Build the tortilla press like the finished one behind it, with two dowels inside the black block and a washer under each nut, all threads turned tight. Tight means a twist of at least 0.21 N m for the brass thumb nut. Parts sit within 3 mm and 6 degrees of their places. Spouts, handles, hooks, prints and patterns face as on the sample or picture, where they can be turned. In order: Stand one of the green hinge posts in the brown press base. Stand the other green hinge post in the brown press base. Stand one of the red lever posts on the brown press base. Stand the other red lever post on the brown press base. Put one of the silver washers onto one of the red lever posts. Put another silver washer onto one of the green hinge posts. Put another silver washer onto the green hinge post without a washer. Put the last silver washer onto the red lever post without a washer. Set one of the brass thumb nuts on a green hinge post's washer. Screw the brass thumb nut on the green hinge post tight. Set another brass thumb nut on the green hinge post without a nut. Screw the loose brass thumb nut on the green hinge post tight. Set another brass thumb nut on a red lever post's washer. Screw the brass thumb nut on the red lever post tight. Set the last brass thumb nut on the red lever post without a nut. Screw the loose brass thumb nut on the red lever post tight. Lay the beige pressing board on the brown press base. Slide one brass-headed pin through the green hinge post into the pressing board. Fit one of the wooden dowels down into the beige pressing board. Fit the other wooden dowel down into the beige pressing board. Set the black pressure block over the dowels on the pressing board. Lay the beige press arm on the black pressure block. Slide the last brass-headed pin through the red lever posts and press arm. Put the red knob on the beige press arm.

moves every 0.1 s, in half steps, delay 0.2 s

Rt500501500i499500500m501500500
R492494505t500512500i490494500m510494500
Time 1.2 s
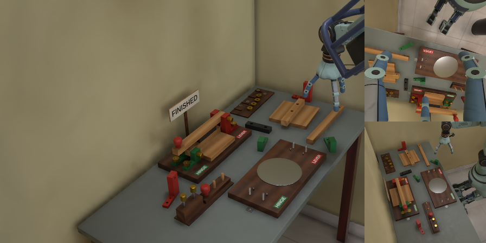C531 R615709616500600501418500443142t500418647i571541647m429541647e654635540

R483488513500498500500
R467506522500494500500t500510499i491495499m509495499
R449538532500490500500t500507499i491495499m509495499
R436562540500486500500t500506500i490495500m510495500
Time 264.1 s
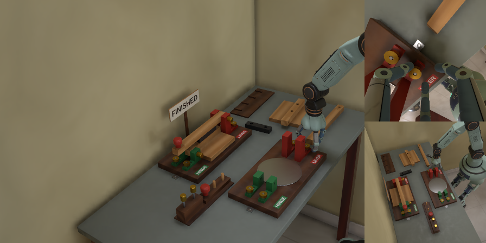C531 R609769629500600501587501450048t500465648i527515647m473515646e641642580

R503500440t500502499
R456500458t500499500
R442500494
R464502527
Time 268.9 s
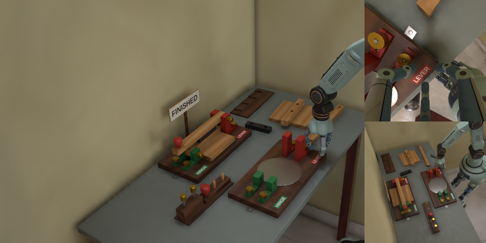C531 R607769619499600502587501450044t500472646i527515647m473515646e643641576

R502502542t500497500
R520502543t500498500
R538502534t500503499
R550500515t500506499
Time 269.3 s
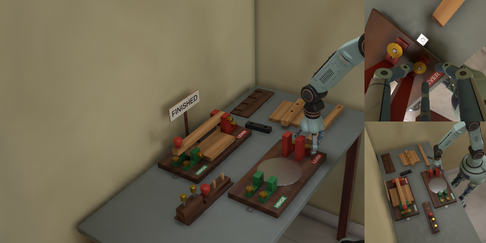C531 R605770627499600501587501450049t500464647i527515647m473515646e640642580

R542500475t500507499
R523500441
R479500444t500501500
R441500470t500499500
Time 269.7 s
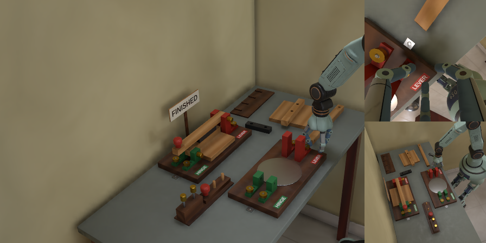C531 R613770623499600501587501450045t500470646i527515647m473515646e644640576

R445500508
R471500534
R503500547
R524500551
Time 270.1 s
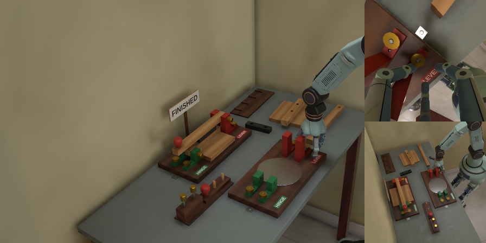C531 R603770622500600501587501450045t500470646i527515647m473515646e641642578

R543502537
R548502510
R539500468t500502500
R521498437
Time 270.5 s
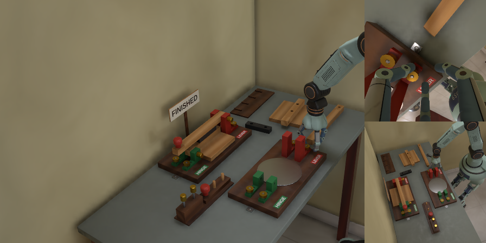C531 R611770629499600501587501450046t500469646i527515647m473515646e642642581

R479498444
R442500472t500499500
R445502508
R470502533
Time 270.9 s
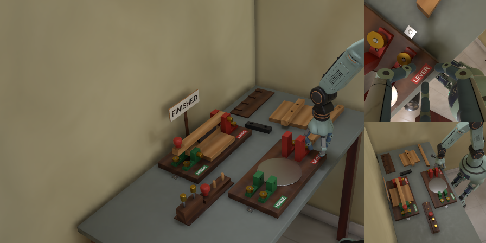C531 R607770619499600502587501450045t500469647i527515647m473515646e643640576

R502500546
R524500551
R542500538t500503499
R549500512t500505499
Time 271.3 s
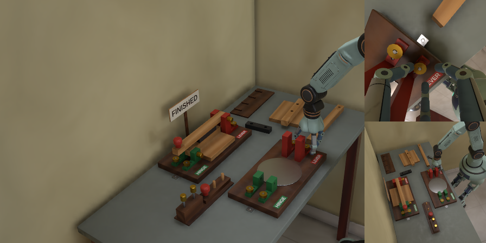C531 R605770628499600501587501450048t500465647i527515647m473515646e640643581

R539500468
R519500436t500501500
R477500443
R441500470
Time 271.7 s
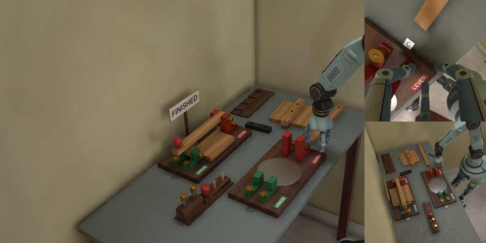C531 R613770623499600501587501450045t500470646i527515647m473515646e644640577

R444500507
R473500535
R503502547t500499500
R524502551
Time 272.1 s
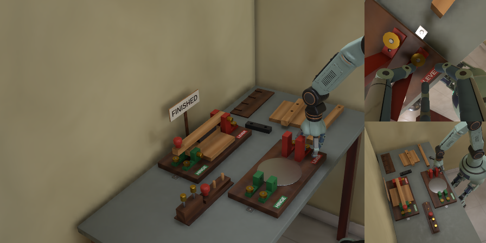C531 R603770622500600501587501450045t500469646i527515647m473515646e641642578

R544500540
R549500512t500505499
R539500468
R519500436t500501500
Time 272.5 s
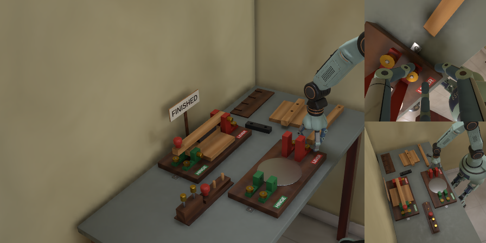C531 R611770630499600501587501450046t500468646i527515647m473515646e642642581

R477500443
R442500472
R445500508
R471500534t500499500
